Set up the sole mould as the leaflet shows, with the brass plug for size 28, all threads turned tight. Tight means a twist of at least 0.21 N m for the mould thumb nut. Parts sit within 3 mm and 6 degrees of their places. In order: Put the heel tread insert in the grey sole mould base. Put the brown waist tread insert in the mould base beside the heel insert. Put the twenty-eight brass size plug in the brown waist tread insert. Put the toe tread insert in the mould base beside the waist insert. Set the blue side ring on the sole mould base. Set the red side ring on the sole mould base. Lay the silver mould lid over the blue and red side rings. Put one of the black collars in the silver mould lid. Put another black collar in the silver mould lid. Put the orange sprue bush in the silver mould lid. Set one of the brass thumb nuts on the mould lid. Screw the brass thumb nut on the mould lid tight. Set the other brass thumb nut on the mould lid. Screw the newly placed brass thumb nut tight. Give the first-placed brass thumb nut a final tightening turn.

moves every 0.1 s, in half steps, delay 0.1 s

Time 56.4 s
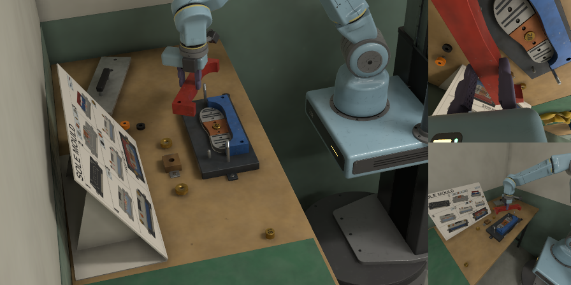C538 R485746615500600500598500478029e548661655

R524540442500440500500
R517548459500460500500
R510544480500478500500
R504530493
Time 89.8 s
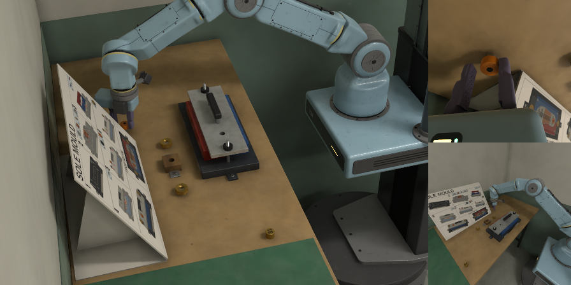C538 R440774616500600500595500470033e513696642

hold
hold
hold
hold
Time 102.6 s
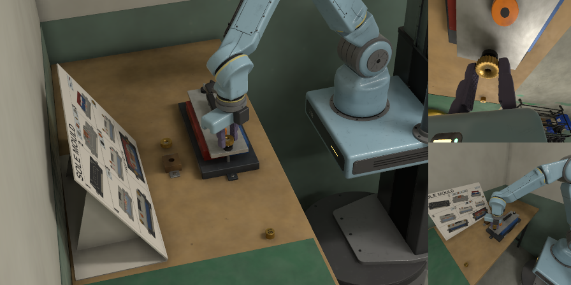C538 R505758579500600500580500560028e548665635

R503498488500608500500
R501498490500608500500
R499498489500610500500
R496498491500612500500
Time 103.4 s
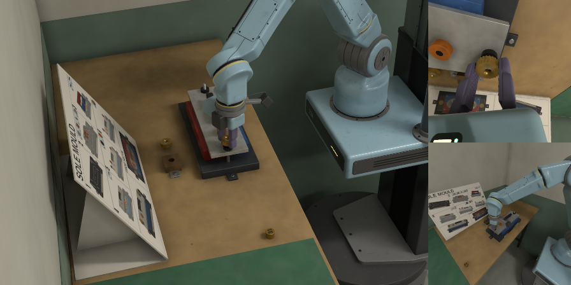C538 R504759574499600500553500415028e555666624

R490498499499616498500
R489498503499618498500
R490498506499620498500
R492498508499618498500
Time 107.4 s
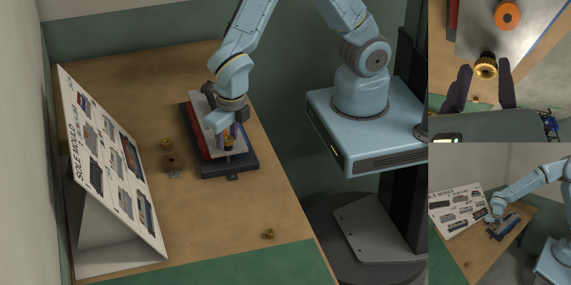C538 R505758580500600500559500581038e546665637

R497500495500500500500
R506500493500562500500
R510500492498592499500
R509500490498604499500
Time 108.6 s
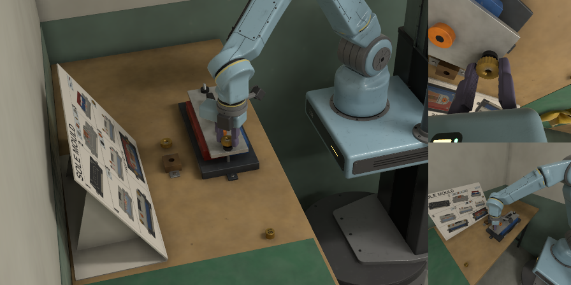C538 R505759575500600500581500441028e553665626

R487498494500612500500e519506468
R486498496498614499500
R485498500498618499500
R485498502498618499500
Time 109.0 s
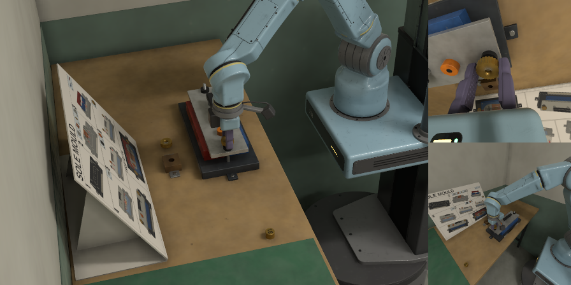C538 R503759573500600500507500400028e557667620

R486498507500618500500
R489498510500618500500
R491498510498618499500
R494498513498616499500
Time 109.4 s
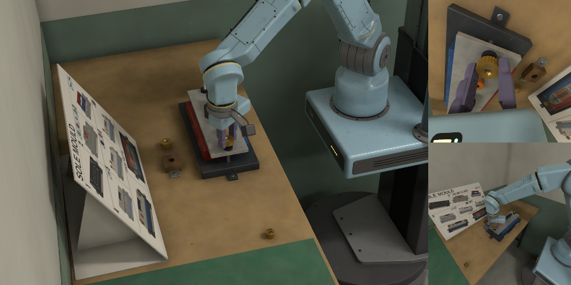C538 R500759574500600500426500432028e560668614

R496500514498618499500
R500500515498618499500
R503498513498610499500
R506498510498596499500
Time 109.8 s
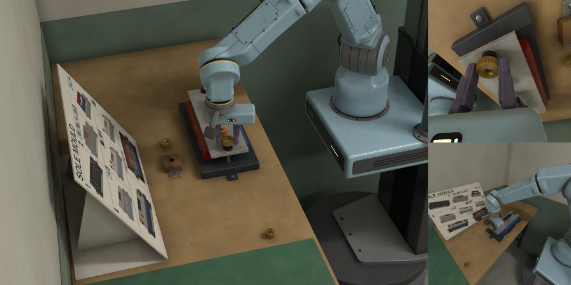C538 R499759577500600500401500515028e564669609

R504498507498570499500
R503498503501534498500
hold
R500498500500500500500
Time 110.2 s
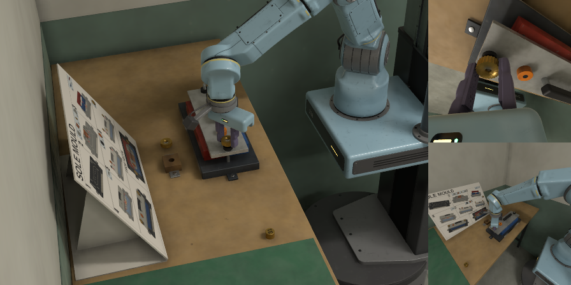C538 R500759579500600500422500563028e568670606

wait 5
R500496500
hold
hold
R495496497500466500510
R489496495500428500500
R490498489500404500500
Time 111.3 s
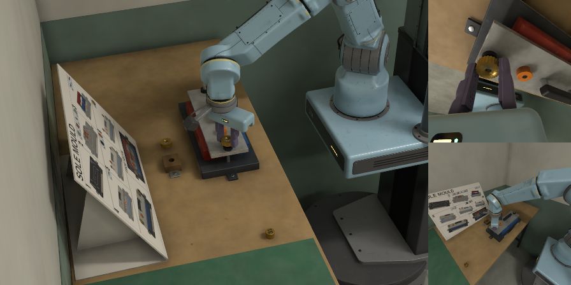C538 R499759579500600500416500554029e567670606

R496502484500390500500
R501500482502382501500
R505500483502382501500
R508502484500384500500
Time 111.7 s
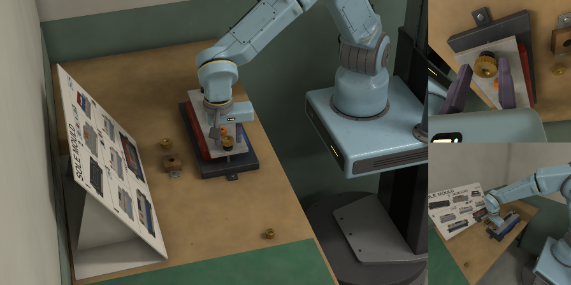C538 R498758576500600500403500477038e561669612

R512500487500382500500
R515500491501384502500
R517500492501384502500
R518500496502382501500
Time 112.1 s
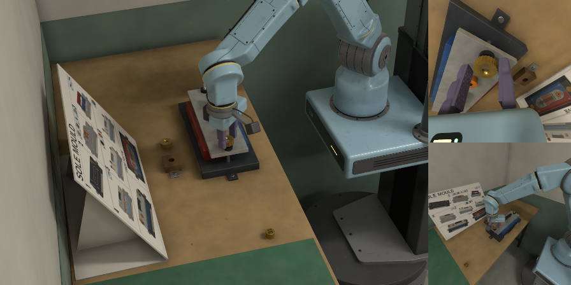C538 R501759573500600500457500410038e558668617

R518500501502382501500
R517500505500386500500
R514500508502388501500
R511502511502388501500
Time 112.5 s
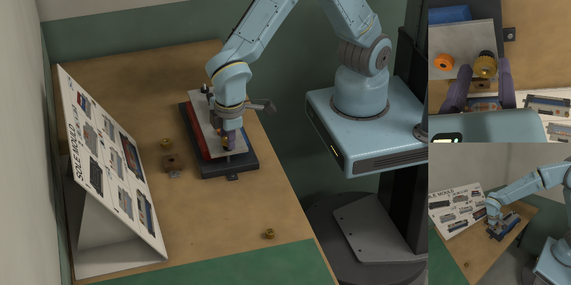C538 R504758573500600500543500410038e555666623

R511502513502388501500
R508500517500390500500
R506500516500392500500
R502500517502392501500
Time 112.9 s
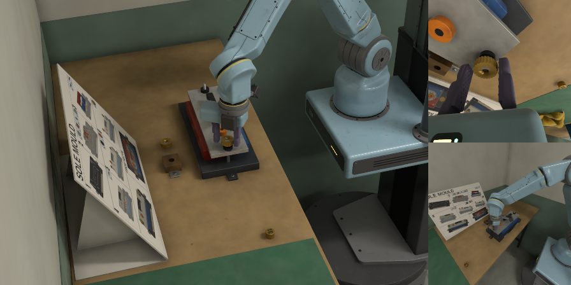C538 R507759576500600500596500473038e552665629

R498500516502394501500
R494500515500394500500
R490500514500394500500
R489500511500396500500
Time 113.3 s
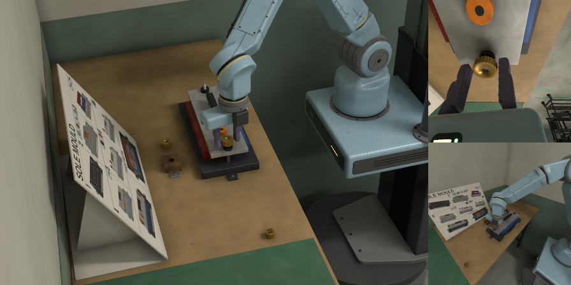C538 R506758579500600500586500551038e549665635

R488502507500406500500
R489502501500434500487
R497500495500500500500
R506498493500562500500
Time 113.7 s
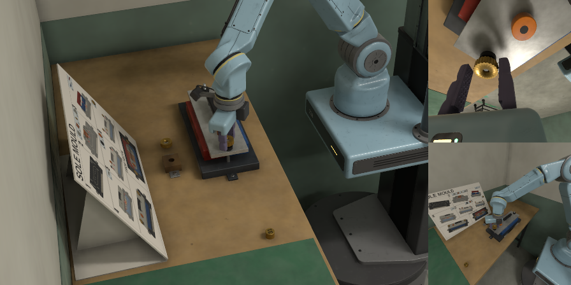C538 R504759581500600500535500594038e544666639

R509498490500594500500
R509498490498604499500
R505498489498606499500
R504498486500608500494
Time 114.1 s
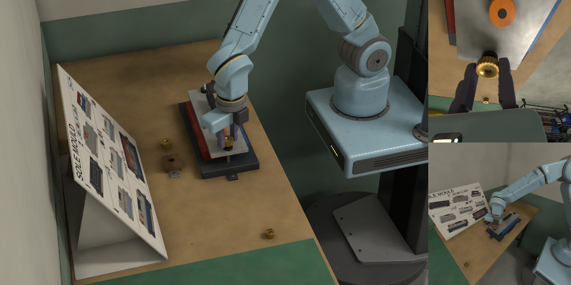C538 R505759579500600500582500557029e547665635

R502498486500608500500
R499498487498606499500
R495498486498610499500
R493498488500612500500
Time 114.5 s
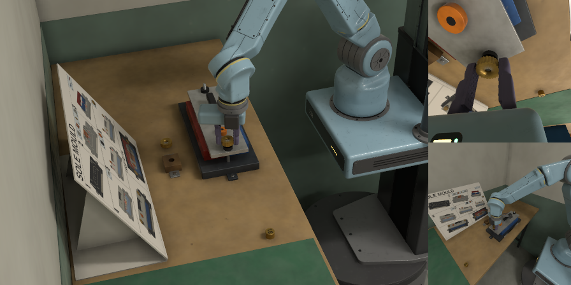C538 R506759576500600500598500479029e551665630

R490498489500612500500e519504466
R488498491498612499500
R487498494498614499500
R486498496500616500500
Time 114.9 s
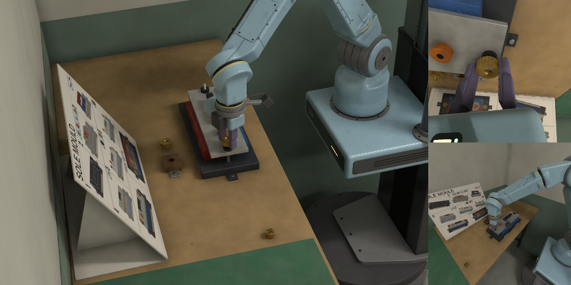C538 R504759574500600500549500413029e555666623

R485498500500618500500
R486498505498618499500
R488498507498618499500
R489498510499618498500
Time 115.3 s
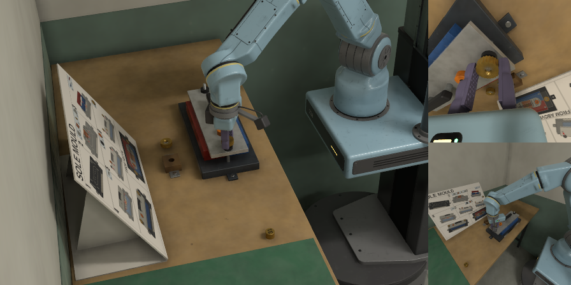C538 R501759573500600500463500407029e558667617

R491498512499618498500
R494498513500618500500
R496498514500618500500
R500498515498618499500
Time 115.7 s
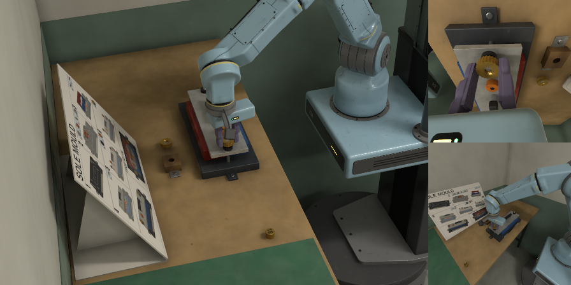C538 R499759576500600500404500471028e561669612

R503498513498610499500
R505498512498596499500
R504498507500570500500
R503498503501534498500
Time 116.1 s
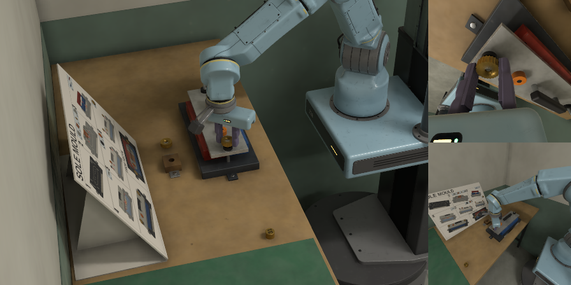C538 R499759579500600500414500551028e566670607

hold
hold
R495498497500464500510
R489498495500428500500
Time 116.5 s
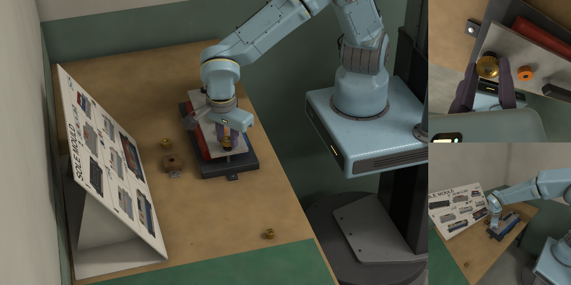C538 R500759579500600500422500563028e567670606

R490498489500404500500
R496500484502390501500
R500500484501384502500
R505500483499382502500
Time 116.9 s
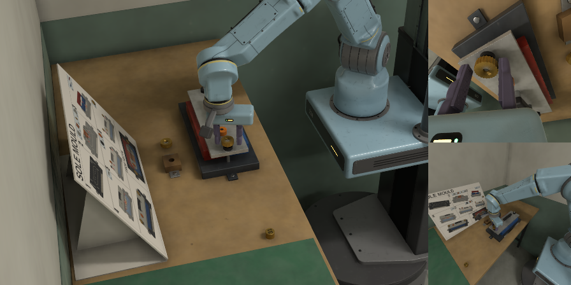C538 R498759577500600500400500500038e562669610

R508500484500382500500
R512500487502384501500
R515500490502382501500
R516500494502382501500
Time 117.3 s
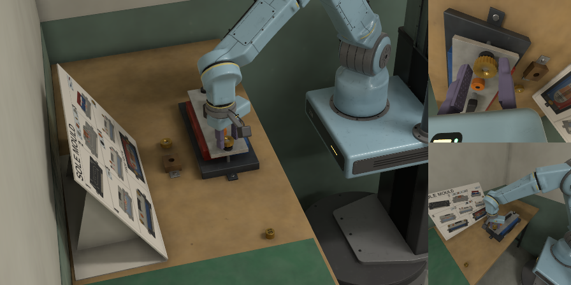C538 R500759573500600500437500422038e558668616

R515502498502382501500
R518500501502382501500
R517500505500386500500
R516500508500388500500
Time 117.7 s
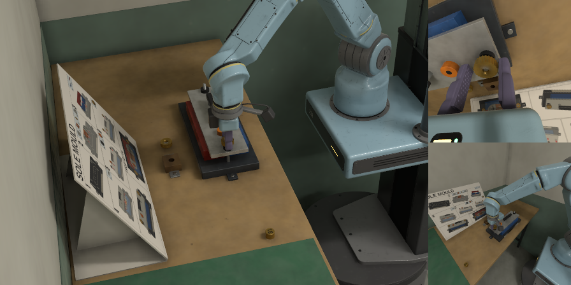C538 R503759572500600500523500403038e555667621

R513500512501388502500
R511500511501388502500
R507502514502390501500
R504500518500392500500
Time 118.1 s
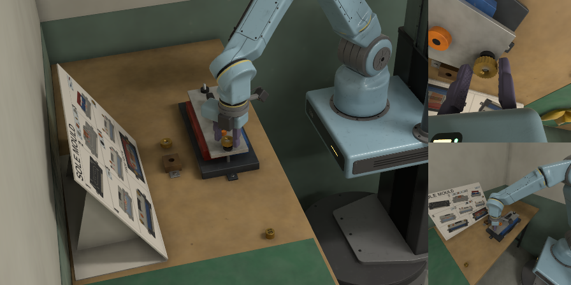C538 R506759575500600500589500454038e553665627

R502500517500392500500
R498500516502394501500
R494500515502394501500
R490500514500394500500
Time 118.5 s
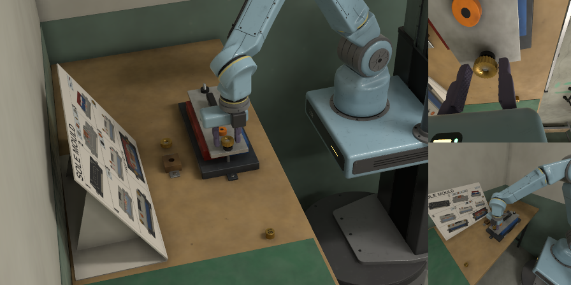C538 R507759578500600500594500533038e549665634

R489502511500396500500
R488502507502404501500
R489500501502434501487
R497500495500500500500
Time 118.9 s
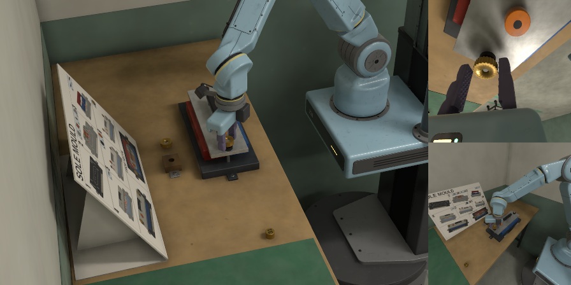C538 R504759581500600500544500590038e544666639

R506500493498562499500
R509498490498594499500
R509498490498606499494
R507498487498608499500
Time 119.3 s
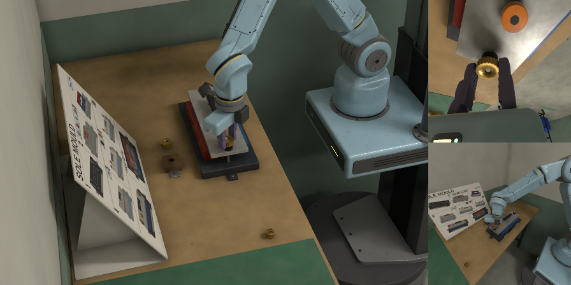C538 R505759579500600500569500572029e546666636

R504498486498608499500
R502498486500606500500
R497498487500606500500
R495498486498608499500
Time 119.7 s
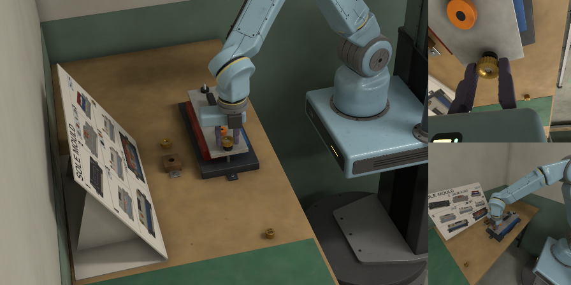C538 R506759577500600500600500499029e550665631

R493498488498610499500
R490498489498612499500e519504468
R488498491500614500500
R487498494500614500500
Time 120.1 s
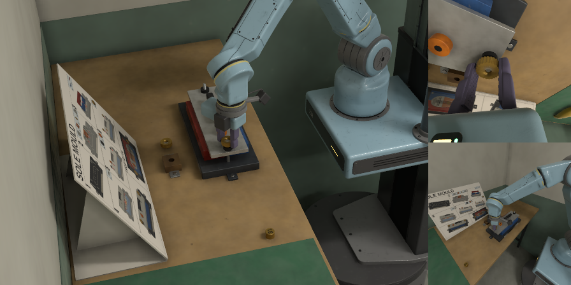C538 R505759574500600500567500426029e554666625

R485498496498616499500
R485498500498618499500
R484498504498618499500
R486498507500618500500
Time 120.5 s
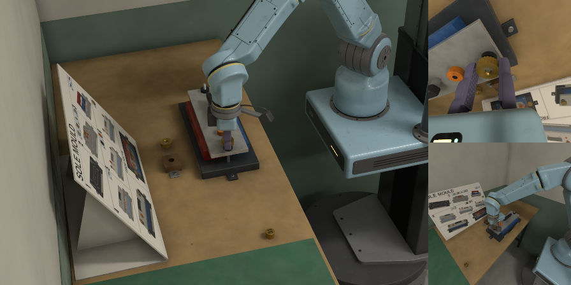C538 R502759573500600500485500401029e557667619

R489498510500618500500
R491498512498618499500
R494498513498618499500
R496498514498618499500
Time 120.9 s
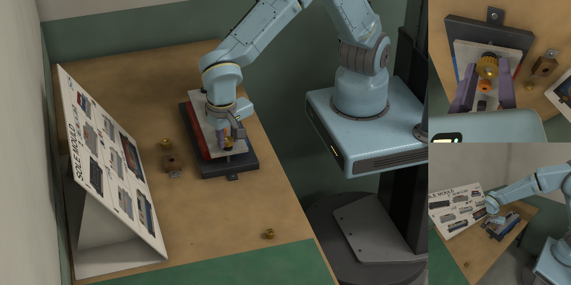C538 R499759575500600500413500450029e560668613

R500498515499618498500
R503498513499610498500
R505498512500598500500
R506498508500572500500
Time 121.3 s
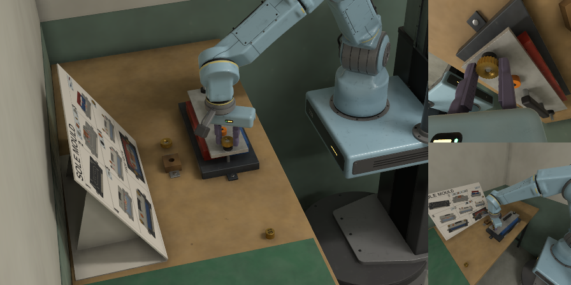C538 R499759578500600500406500534029e565670608

R503498503500534500500
hold
hold
R495498497500464500510
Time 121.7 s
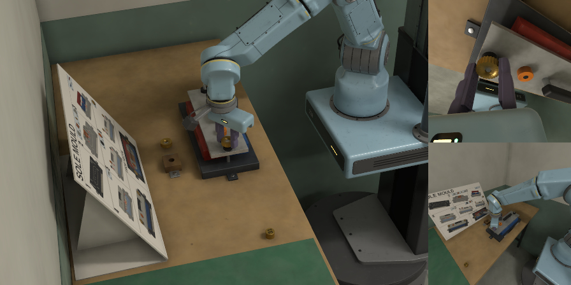C538 R499759579500600500422500563029e567670606

R491498496500428500509
R490498489500404500500
R496500484502390501500
R500500484502384501500
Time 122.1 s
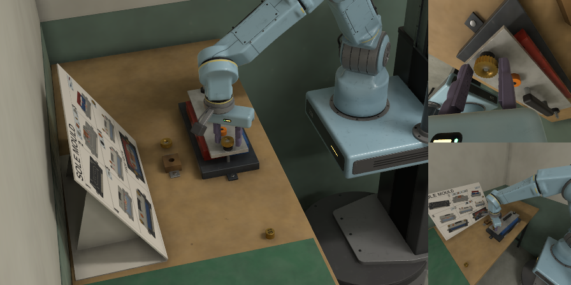C538 R498759578500600500402500521038e564670609

R505500483502382501500
R508500486502384501500
R512500487500384500500
R515500490500382500500
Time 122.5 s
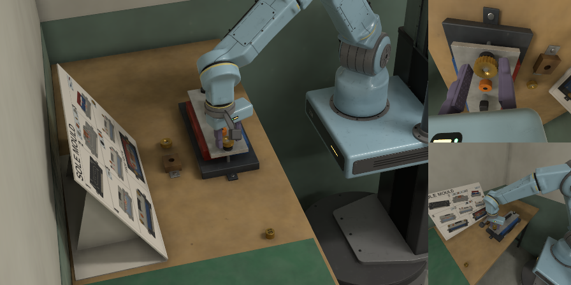C538 R499759574500600500422500438038e559669614

R517500492502382501500
R518500496502382501500
R516500500500384500500
R517500505500386500500
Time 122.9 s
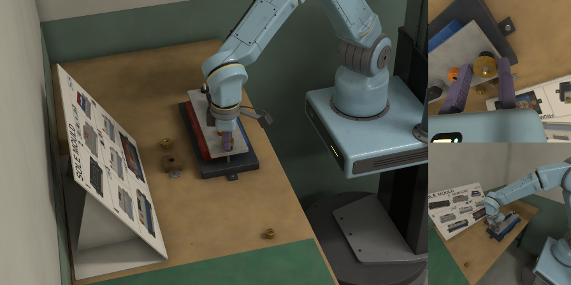C538 R503759572500600500500500400038e556667620

R516500508501388502500
R513500512501386502500
R511500513502388501500
R506502516502390501500
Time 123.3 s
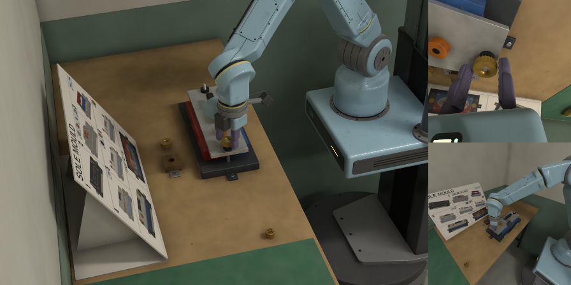C538 R506759574500600500576500435038e554665626

R504502516500392500500
R502500517500392500500
R498500516500392500500
R494500515502394501500
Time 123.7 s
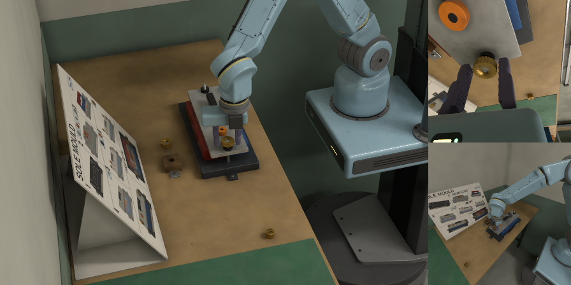C538 R507759577500600500599500514038e550665632

R490502514502394501500
R489500511500396500500
R488500507500406500500
R489500501500436500488
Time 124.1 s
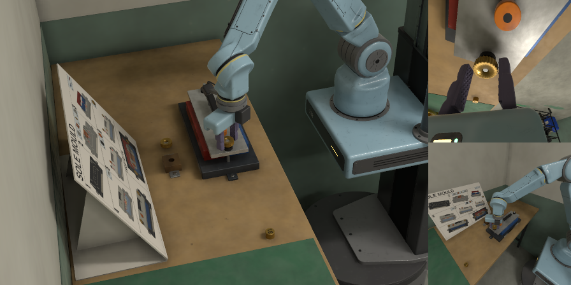C538 R505759580500600500559500581038e545666638

R497500495500500500500
R504500493500560500500
R508500492500592500500
R509500490498604499495
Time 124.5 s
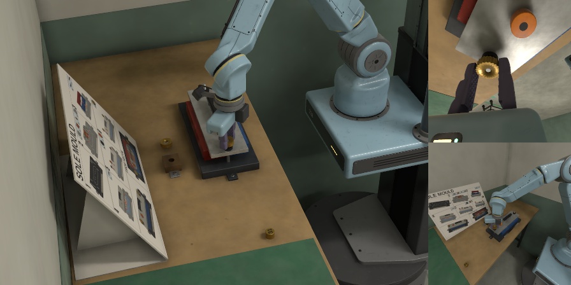C538 R504759580500600500554500584028e545666638

R507500487498608499500
R506500487500608500500
R502500486500608500500
R499500487498606499500
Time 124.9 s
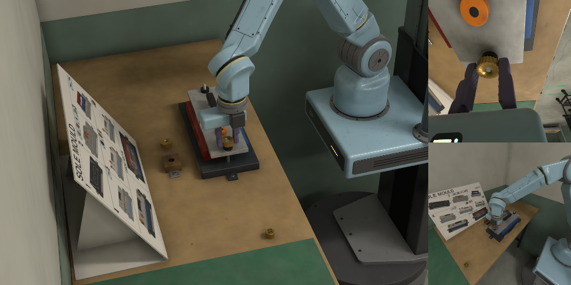C538 R506759578500600500598500519028e549665632

R495498486498608499500
R493498488498612499500
R490498489498612499500
R488498491498610499500
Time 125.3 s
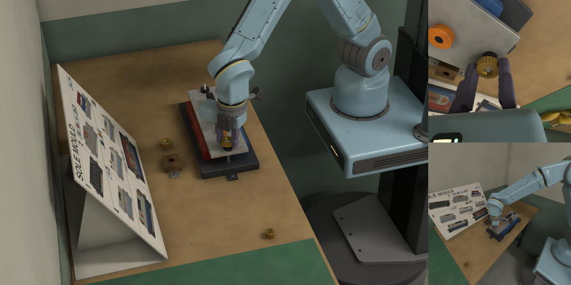C538 R505759575500600500580500441028e553665627

R487498494500612500500e517506467
R486498496498616499500e517506467
R485498500498618499500
R485498502498618499500
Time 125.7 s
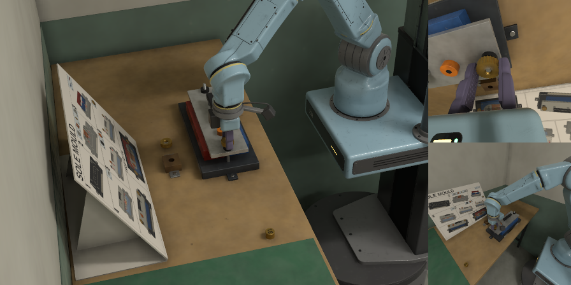C538 R503759573500600500507500400028e556667620

R486498507498618499500
R487498509499618498500
R491498512499616498500
R494498513500618500500
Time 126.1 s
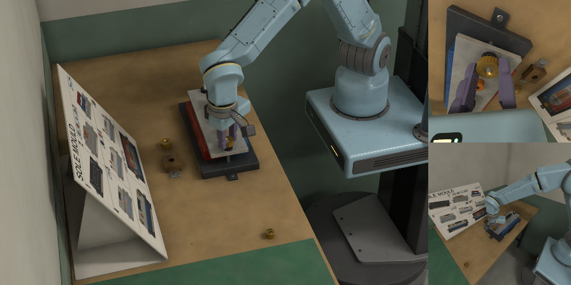C538 R500759574500600500426500432028e559668615

R496498514500618500500
R500498515500618500500
R503498513498610499500
R505498512498596499500
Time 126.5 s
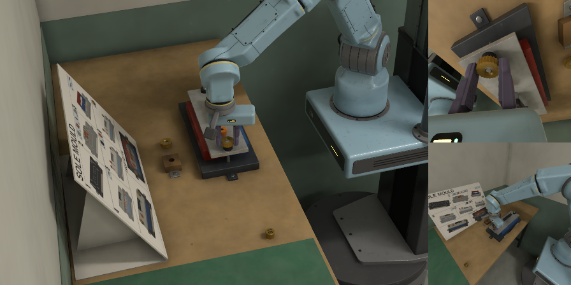C538 R499759577500600500401500515028e564669609

R504498507499570498500
R503498503501534498500
hold
hold
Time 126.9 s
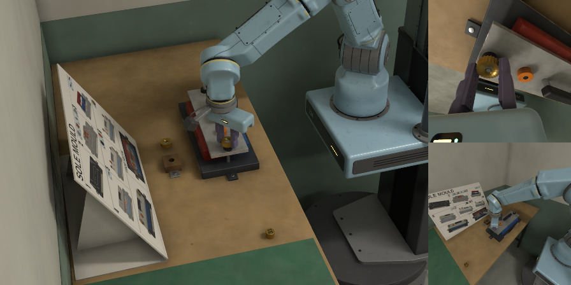C538 R500759579500600500422500563028e567670606

R500498500500500500511
hold
hold
hold
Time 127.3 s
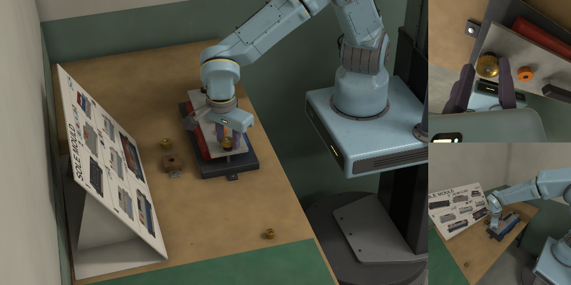C538 R500759579500600500422500563039e567670606

hold
R499498502
R497496503
R495482505
R495468503500496500500
